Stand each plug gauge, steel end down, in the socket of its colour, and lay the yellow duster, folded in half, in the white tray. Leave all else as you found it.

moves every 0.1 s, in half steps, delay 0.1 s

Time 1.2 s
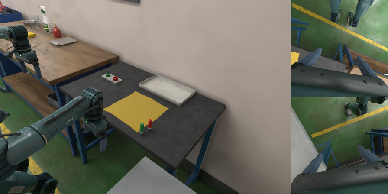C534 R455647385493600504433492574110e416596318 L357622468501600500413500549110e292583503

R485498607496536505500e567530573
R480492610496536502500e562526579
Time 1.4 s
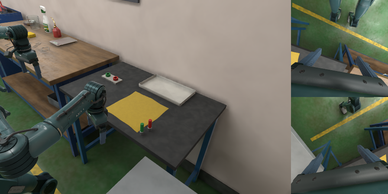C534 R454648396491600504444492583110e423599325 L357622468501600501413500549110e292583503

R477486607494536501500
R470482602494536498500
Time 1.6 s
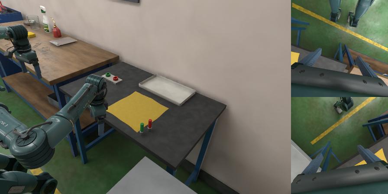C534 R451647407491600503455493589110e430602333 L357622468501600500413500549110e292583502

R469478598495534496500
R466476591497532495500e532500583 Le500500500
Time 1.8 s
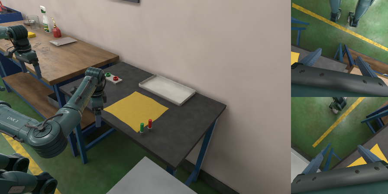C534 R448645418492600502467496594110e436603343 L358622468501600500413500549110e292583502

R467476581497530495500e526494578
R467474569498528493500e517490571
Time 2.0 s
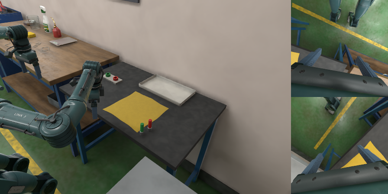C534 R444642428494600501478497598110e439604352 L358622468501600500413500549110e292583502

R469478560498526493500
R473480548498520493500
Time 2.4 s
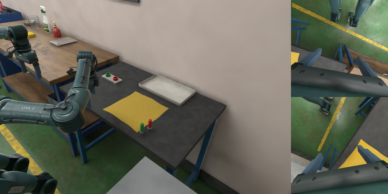C534 R438637439499600500495500600110e443602366 L357622468501600500413500549110e292583502

R491494514500506497500
R498498506
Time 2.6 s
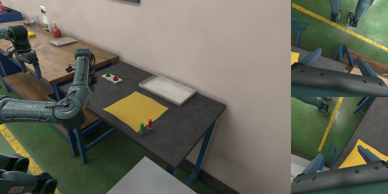C534 R437636442500600500499500600110e443602370 L357622468501600500413500549110e292583502

R499500502
hold
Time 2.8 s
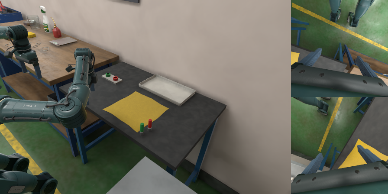C534 R436636442500600500499500600110e443602370 L357622468501600500413500549110e292583502

hold
B501499499
B504496496
B508492492
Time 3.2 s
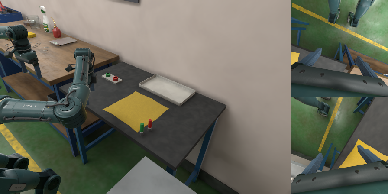C534 R436636442500600500499500600110e443602370 L358622468501600500413500549110e292583503

B513488488
B518484483
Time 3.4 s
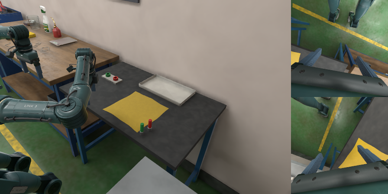C534 R439636441501600500500500600110e445602369 L360622468501600500414501550110e295583503

B522480479
B526476475
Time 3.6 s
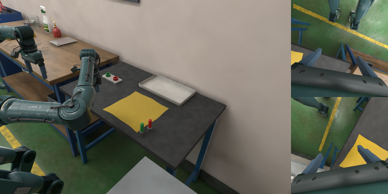C534 R446636439501600500503500600110e451602367 L369622468501600500415501553110e308583506

B529472472
B532469469
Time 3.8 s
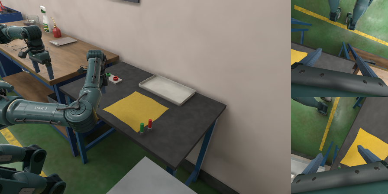C534 R453636437500600500506500600110e455602365 L376622468501600500417501555110e313583508

B535467467
B537465464
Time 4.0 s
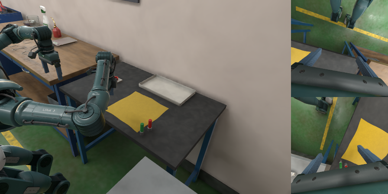C534 R467636432500600500512500599110e466602359 L392622468501600500420500560110e335583511

B539463462
B541461461
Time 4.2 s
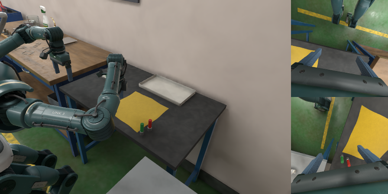C534 R476636429500600500516500599110e470602357 L402622467501600500422500563110e344583512

B542460460
B542459459
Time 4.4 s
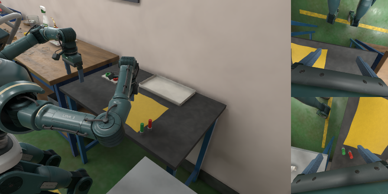C534 R489636422500600500522500598110e479602351 L418622465501600500426500568110e362583513

B542458458
B541459459
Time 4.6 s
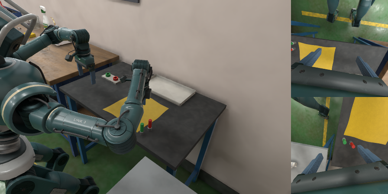C534 R503636415500600500528500596110e489602344 L434622462501600500431500572110e381583514

B541460460
B540462462
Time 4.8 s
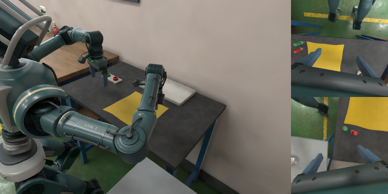C534 R516636406500600500533500594110e497602337 L450622457501600500435500576110e401583512

B538464464
B536466465
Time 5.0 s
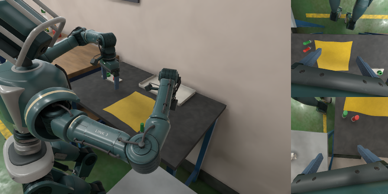C534 R527636398500600500539500592110e505602330 L465622453501600500439500580110e418583510

B533469468
B530472471
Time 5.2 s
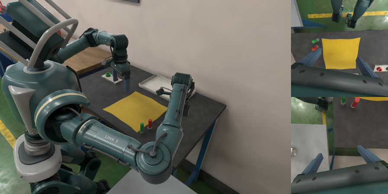C534 R538636390500600500543500590110e512602323 L478622448501600500444500583110e435583508

B526475475
B522478478
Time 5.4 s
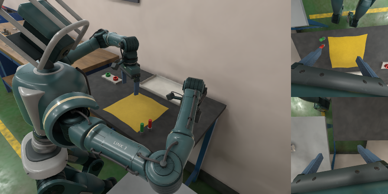C534 R546636383500600500547500588110e517602317 L489622443501600500447500585110e448583505

B519482481
B515487486
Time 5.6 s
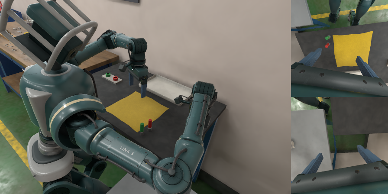C534 R553636375500600500551500586110e522602310 L499622438501600500451500587110e462583501

B511491490
B506495495
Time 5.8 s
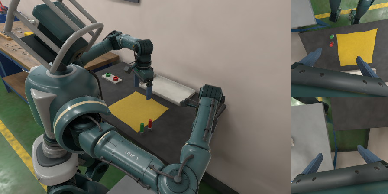C534 R556636373500600500552500585110e523602308 L502622436501600500452500588110e465583500

hold
hold
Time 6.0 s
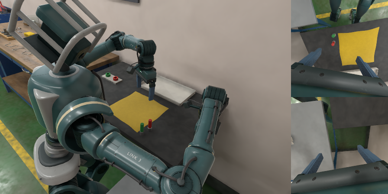C534 R557636371500600500553500585110e524602307 L505622435501600500453500588110e468583499

hold
hold
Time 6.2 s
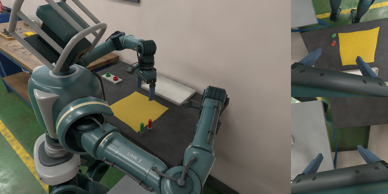C534 R557636371500600500553500585110e524602307 L504622435501600500453500588110e468583499

hold
L509526495500500500460
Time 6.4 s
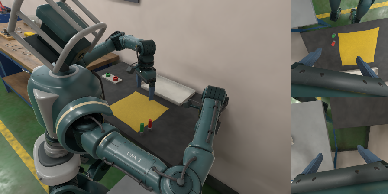C534 R557636371500600500553500585110e524602307 L504622435501600500453500588110e468583500

L516556490500500500460
L524578486500500500460
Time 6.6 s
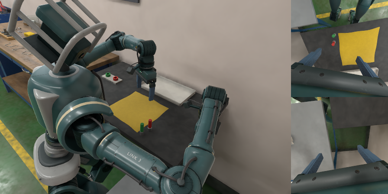C534 R557636371500600500553500585110e524602307 L505624435501600500453500588110e468584499

L528586484500500500460
L531592481500500500460
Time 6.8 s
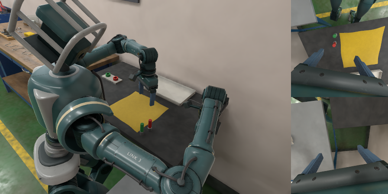C534 R557636371500600500553500585110e524602307 L507632433501600500453500588092e470588498

L530590483500500500463
L521574487
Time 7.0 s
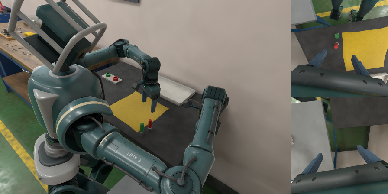C534 R557636371500600500553500585110e524602307 L511642432500600500453500588074e473593496

L514558493500498500500
L505532497
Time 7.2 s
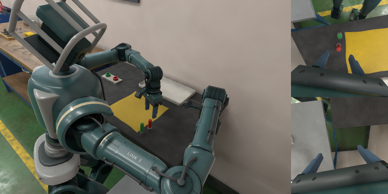C534 R557636371500600500553500585110e524602307 L513650430500600500453500588056e475598494

hold
hold
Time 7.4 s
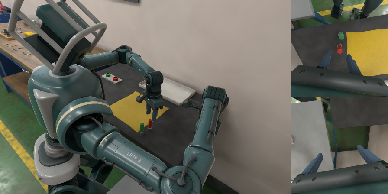C534 R557636371500600500553500585110e524602307 L514654430500600500452500588046e475600494

hold
hold
L500500500
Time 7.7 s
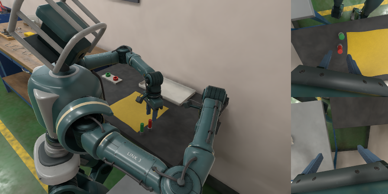C534 R557636371500600500553500585110e524602307 L514654430500600500452500588046e475600494

L500510500500500500488
L500530500
L498546499
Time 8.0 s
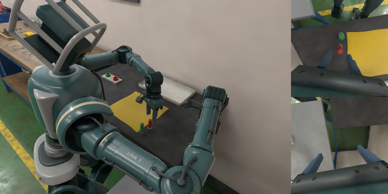C534 R557636371500600500553500585110e524602307 L514655430500600500452500588046e475600494

L498552499
L497550500
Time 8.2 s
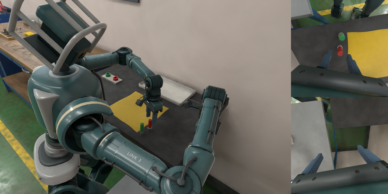C534 R557636371500600500553500585110e524602307 L514660430500600500452500588046e475603494

L497544500
L500530500
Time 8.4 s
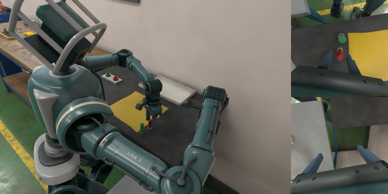C534 R557636371500600500553500585110e524602307 L514666430500600500452500588035e475607494

L500514500
hold
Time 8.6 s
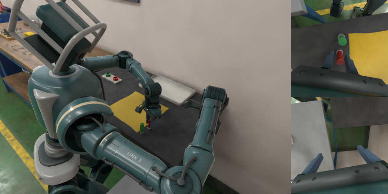C534 R557636371500600500553500585110e524602307 L514669430500600500452500588034e475608494

hold
L500498500500500500466
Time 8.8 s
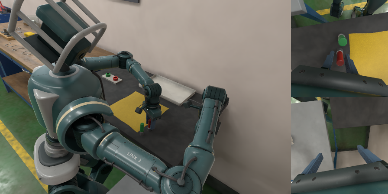C534 R557636371500600500553500585110e524602307 L514669430500600500452500588034e475608494

hold
hold
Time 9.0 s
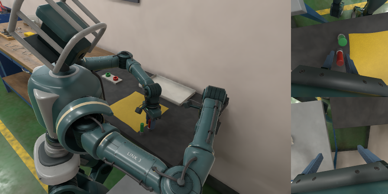C534 R557636371500600500553500585110e524602307 L514669430500600500452500588030e475608494

hold
hold
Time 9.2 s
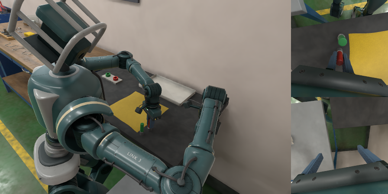C534 R557636371500600500553500585110e524602307 L514669430500600500452500588018e475607494

hold
L500482500
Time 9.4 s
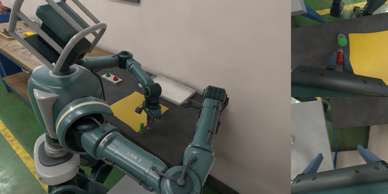C534 R557636371500600500553500585110e524602307 L514669430500600500452500588017e475607494

L500450500
L496420507
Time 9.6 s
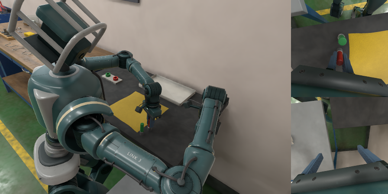C534 R557636371500600500553500585110e524602307 L514666430500600500452500588017e475607494

L491406521
L480418543500498500500
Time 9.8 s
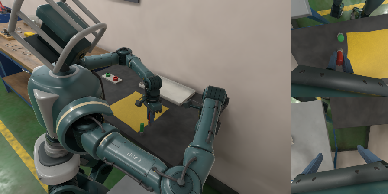C534 R557636371500600500553500585110e524602307 L513657431500600500452500588017e475603495

L466444570500494500500
L456470591499492502500
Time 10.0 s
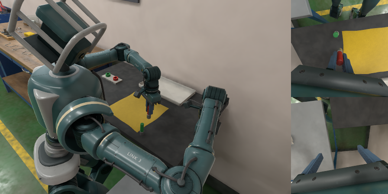C534 R557636371500600500553500585110e524602307 L511649436501600500451500587017e472598498

L453486598499492502500
L453496598502492501500e421498575
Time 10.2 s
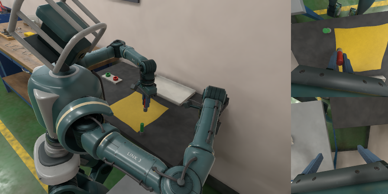C534 R557636371500600500553500585110e524602307 L506646446500600500449501586017e465597507

L450500599502492501500e413496568
L452500600502492501500
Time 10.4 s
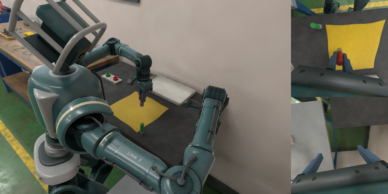C534 R557636371500600500553500585110e524601307 L501646457501600500446500584017e457597514

L452500600499492502500
L453498598500492500500
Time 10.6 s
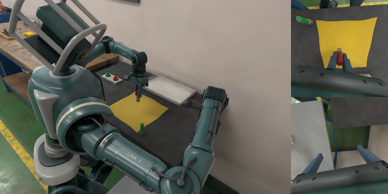C534 R557636371500600500553500585110e524602307 L496646467500600500444500583017e447597521

L453500598502492501500
L453500598502492501500
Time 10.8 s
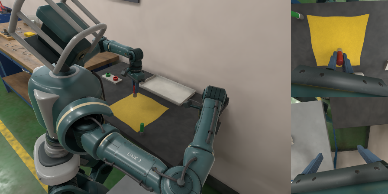C534 R557636371500600500553500585110e524602307 L490646478501600500441501581017e437598527

L451500597500492500500
L451500597500492500500e402502515
